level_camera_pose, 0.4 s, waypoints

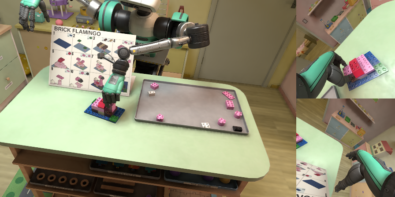R -455 394 964, 0 100 0, -29 0 -96, 96, tips 15 -12 123, 21 106 124, 4 106 125, -13 107 122, -28 104 102. L -120 633 730, 0 100 0, 37 0 93, 17, tips 15 -23 124, 15 -65 125, 7 -45 62, -10 -43 56, -22 -42 51. Base. Camera 1499, 5 63 77, 100 -7 0
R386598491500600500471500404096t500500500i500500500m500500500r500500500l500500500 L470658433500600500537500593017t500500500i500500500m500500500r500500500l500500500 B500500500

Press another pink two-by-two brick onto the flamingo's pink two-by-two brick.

L470657432500600500537500593022t500504500i500494500m500501501l501500500
